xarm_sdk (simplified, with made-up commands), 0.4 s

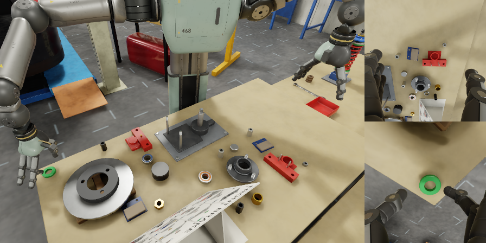R 421 -610 60, -2 1 -100, 92 -38 -2, 59, tips 0 -39 145, 23 100 131, 0 37 146, -23 100 131. L 414 359 317, 0 2 -100, 91 41 1, 126, tips 0 76 145, 23 -74 147, 0 -74 147, -23 -74 147. Base. Camera 968 -192 707, -73 11 -67, 14 99 1
right.set_servo_cartesian([421.4, -610.5, 60.3, -178.8, -0.1, 67.5])
right.set_gripper_position(395)
right.move_thumb(0.0, -38.8, 144.7)
right.move_index(23.0, 100.1, 131.5)
right.move_middle(0.0, 37.5, 146.4)
right.move_ring(-23.0, 100.1, 131.5)
left.set_servo_cartesian([413.7, 359.1, 317.1, 179.7, -1.3, 114.2])
left.set_gripper_position(850)
left.move_thumb(0.0, 75.7, 144.9)
left.move_index(23.0, -74.1, 146.5)
left.move_middle(0.0, -74.1, 146.5)
left.move_ring(-23.0, -74.1, 146.5)
base.move(0.0, 0.0, 0.0)

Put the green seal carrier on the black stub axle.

right.set_servo_cartesian([422.3, -618.4, 57.0, -179.4, 0.2, 66.0])
right.set_gripper_position(398)
right.move_thumb(0.0, -39.1, 144.7)
right.move_index(23.0, 104.1, 127.5)
right.move_middle(0.0, 37.8, 146.4)
right.move_ring(-23.0, 103.4, 128.2)
left.set_servo_cartesian([413.4, 359.5, 317.0, 179.7, -1.2, 114.2])
